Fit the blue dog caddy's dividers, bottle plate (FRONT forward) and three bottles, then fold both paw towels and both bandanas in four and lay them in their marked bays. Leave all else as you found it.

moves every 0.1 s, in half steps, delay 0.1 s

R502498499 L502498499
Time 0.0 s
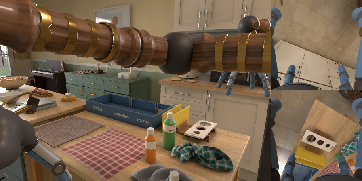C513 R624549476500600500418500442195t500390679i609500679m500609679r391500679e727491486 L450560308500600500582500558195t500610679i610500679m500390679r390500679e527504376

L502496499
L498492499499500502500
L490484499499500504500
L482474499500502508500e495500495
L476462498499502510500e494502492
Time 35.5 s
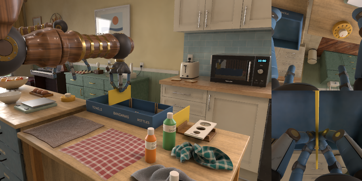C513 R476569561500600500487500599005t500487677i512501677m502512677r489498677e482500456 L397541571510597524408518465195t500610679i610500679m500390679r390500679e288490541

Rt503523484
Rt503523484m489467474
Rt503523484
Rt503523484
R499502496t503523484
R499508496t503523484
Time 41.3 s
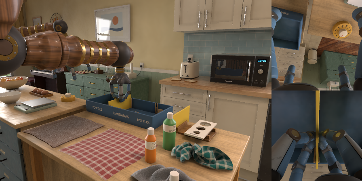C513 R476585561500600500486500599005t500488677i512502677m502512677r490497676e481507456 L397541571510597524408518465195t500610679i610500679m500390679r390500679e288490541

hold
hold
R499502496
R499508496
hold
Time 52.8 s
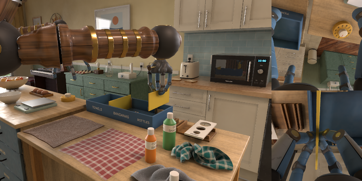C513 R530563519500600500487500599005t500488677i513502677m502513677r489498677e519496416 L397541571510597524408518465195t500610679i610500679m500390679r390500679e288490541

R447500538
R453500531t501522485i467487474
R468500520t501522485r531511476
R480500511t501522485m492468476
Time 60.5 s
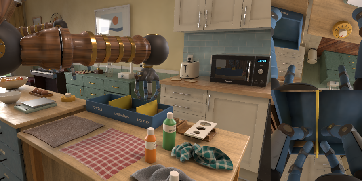C513 R517574528500600500486500599035t500473679i527500678m500527679r473500678e515503423 L397542570510597524408518465195t500610679i610500679m500390679r390500679e288490541

R501478498
R499492496
hold
hold
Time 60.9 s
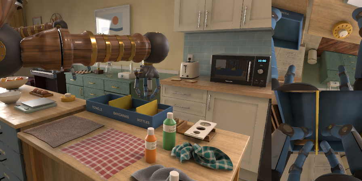C513 R517571529500600500486500599035t500473679i527500678m500527679r473500678e515501423 L397541571510597524408518465195t500610679i610500679m500390679r390500679e288490541

hold
Rt500494503i510500504m500506502r491500504
Rt500471508i539500509m500529507r458500509
Rt500444507i582500500m500559506r415500499
Rt500436501i600500481m500571499r400500480
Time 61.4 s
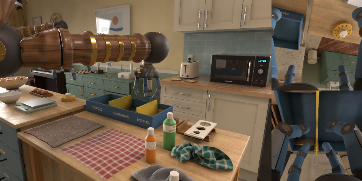C513 R517571529500600500486500599089t500444687i564500687m500553686r434500688e515501424 L397541571510597524408518465195t500610679i610500679m500390679r390500679e288490541

Rt500450494m500557493
Rt500469492
Ri513500490r484500489
Ri506500495m500504498r489500491
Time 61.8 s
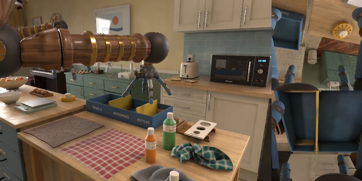C513 R517571529500600500486500599195t500392680i638500665m500609680r361500664e515501424 L397541571510597524408518465195t500610679i610500679m500390679r390500679e288490541

Ri505500496r493500494
R501498496t500505499i509500492m500498499
R503498495t500512500m500492500
R509498490500502500500t500512500m500488500
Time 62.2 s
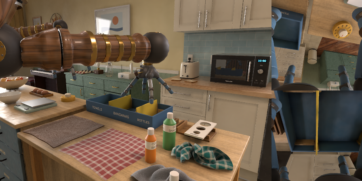C513 R517571528500600500486500599191t500396679i642500661m500606679r354500658e515501423 L397541571510597524408518465195t500610679i610500679m500390679r390500679e288490541

R517498484500506500500t500510500m500488500
R523500477500510500500t500506500m500489500
R528500472500514500500t500505500m500489500
R533498469500514500500t500505500m500489500
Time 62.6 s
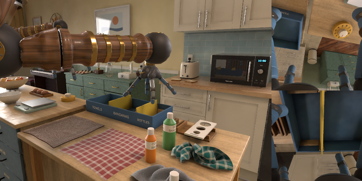C513 R522571525500600500493500600165t500407679i642500661m500591679r354500658e517501420 L397541571510597524408518465195t500610679i610500679m500390679r390500679e288490541

R535498468500514500500t500506500m500489500
R537498468500516500500t500507500m500489500e511496480
R535498470500516500500t500508500m500489500
R535498468500514500500t500508500m500489500
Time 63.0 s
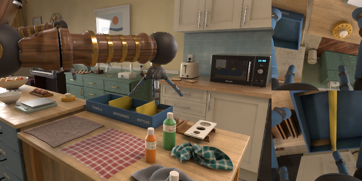C513 R530571518500600500505500600143t500415679i642500661m500578679r354500658e520501414 L397541571510597524408518465195t500610679i610500679m500390679r390500679e288490541

R533500469500514500500t500508500m500489500
R535498468500514500500t500508500m500488500
R533498469500514500500t500508500m500488500
R535498468500516500500t500508500m500488500
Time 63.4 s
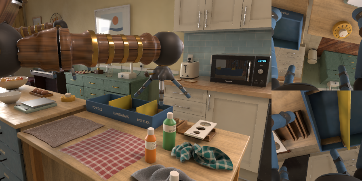C513 R536571513500600500514500599123t500424679i642500661m500566679r354500658e523501409 L397541571510597524408518465195t500610679i610500679m500390679r390500679e288490541

R535498470500516500500t500509500m500489500e506498485
R535498470500514500500t500511500m500494500e506496487
R535498468500514500500t500512500m500496500e506500485
R533500467500514500500t500512500
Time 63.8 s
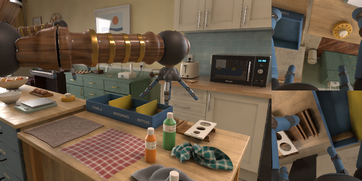C513 R545571506500600500527500596097t500438679i642500661m500555679r354500658e526501403 L397541570510597524408518465195t500610679i610500679m500390679r390500679e288490541

R533498469500514500500t500505499i503500497m500490498r501500501
R533498469500514500500t500502500i504500496m500499500r499500500
R535498470500516500500t500502500i503500497m500501500
R535498470501516498500i503500497
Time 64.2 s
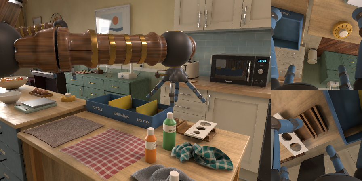C513 R553571500500600500538500593088t500444679i641500662m500551679r353500657e527502398 L398541570510597524408518465195t500610679i610500679m500390679r390500679e288490541

R533498469501514498500e504498491
R533498467500514500500i503500497e504494491
R535498470500516500500i503500497
R535500470500516500500i503500497
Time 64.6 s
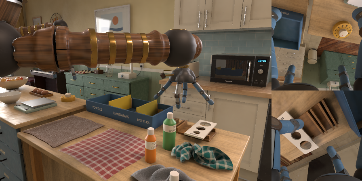C513 R561571493500600500548500588088t500446679i639500664m500553679r355500658e529501393 L397541570510597524408518465195t500610679i610500679m500390679r390500679e288490541

R533502469500514500500i503500497
R533506469500514500500
R530510471500514500500i505500496
R530512473500514500500
